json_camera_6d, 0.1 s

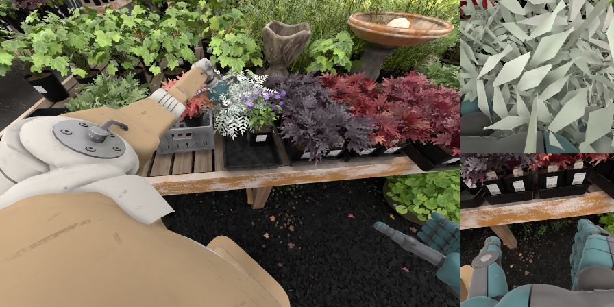R 588 247 502, -7 -37 93, 99 5 10, 156, tips 0 -96 181, 43 93 184, 14 93 184, -14 93 184, -43 93 184. L 10 -245 876, 51 50 70, 10 77 -63, 123, tips 0 76 181, 43 -73 184, 14 -73 184, -14 -73 184, -43 -73 184. Camera 1231, 0 -63 -78
{"right": {"position": [0.588, 0.247, 0.502], "rotation": [0.079, -0.928, -0.365, 0.994, 0.047, 0.095], "gripper": 0.156, "thumb": [0.000, -0.096, 0.181], "index": [0.043, 0.093, 0.184], "middle": [0.014, 0.093, 0.184], "ring": [-0.014, 0.093, 0.184], "little": [-0.043, 0.093, 0.184]}, "left": {"position": [0.010, -0.245, 0.876], "rotation": [0.853, -0.391, -0.345, 0.098, 0.770, -0.630], "gripper": 0.123, "thumb": [0.000, 0.076, 0.181], "index": [0.043, -0.073, 0.184], "middle": [0.014, -0.073, 0.184], "ring": [-0.014, -0.073, 0.184], "little": [-0.043, -0.073, 0.184]}}

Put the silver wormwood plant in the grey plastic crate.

{"right": {"position": [0.588, 0.247, 0.501], "rotation": [0.078, -0.927, -0.367, 0.994, 0.047, 0.095], "gripper": 0.156, "thumb": [0.000, -0.096, 0.181], "index": [0.043, 0.093, 0.184], "middle": [0.014, 0.093, 0.184], "ring": [-0.014, 0.093, 0.184], "little": [-0.043, 0.093, 0.184]}, "left": {"position": [0.010, -0.244, 0.877], "rotation": [0.855, -0.388, -0.343, 0.098, 0.772, -0.628], "gripper": 0.105, "thumb": [0.000, 0.065, 0.181], "index": [0.043, -0.062, 0.184], "middle": [0.014, -0.062, 0.184], "ring": [-0.014, -0.062, 0.184], "little": [-0.043, -0.062, 0.184]}}
